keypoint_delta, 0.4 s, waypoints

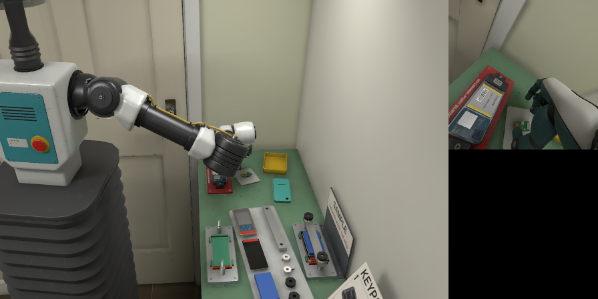R 56 927 1327, 0 100 0, -1 0 100, 36, tips 15 11 112, 15 82 114, 6 43 74, -10 40 66, -21 39 59. Base. Camera 986, 0 55 84, 100 -1 0

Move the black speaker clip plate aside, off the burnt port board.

R475500512474500514526499491t500500500i500500500m500500500r500500500l499500500 B500500500
